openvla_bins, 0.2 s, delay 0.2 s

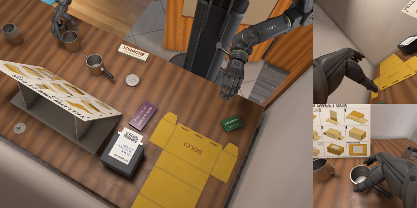R -372 -301 1108, 38 78 50, -78 56 -28, 69, tips 12 -2 105, 20 78 107, 5 81 106, -9 34 55, -18 33 50. L 230 -44 913, -26 88 39, 25 -33 91, 81, tips 13 10 103, 18 -89 104, 3 -89 105, -11 -90 102, -24 -88 86. Base. Camera 1758, 3 -42 -91

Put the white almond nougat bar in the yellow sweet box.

130 94 114 128 122 121 199 128 129 128 128 126 128 128 126 128 128 128 128 128 128 128 128 128 128 128 128 128 255 128 128 128 128 128 128 128 128 128 128 128 128 128 128 128 128 128 128
